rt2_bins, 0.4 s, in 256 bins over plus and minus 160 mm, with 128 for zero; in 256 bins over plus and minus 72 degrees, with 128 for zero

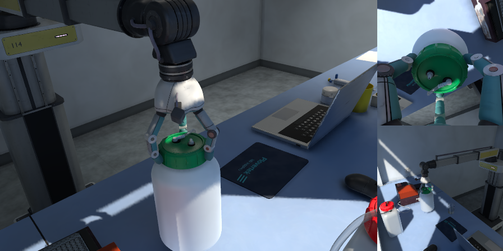R 1000 11 249, 0 0 -100, -94 -35 0, 91, tips 0 -55 147, 46 27 147, -45 26 147. Camera 1446 -327 593, -69 55 -47, 65 76 -7

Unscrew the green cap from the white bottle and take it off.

0 124 146 128 128 128 130 118 128 128 128 128 128 128 128 128 128
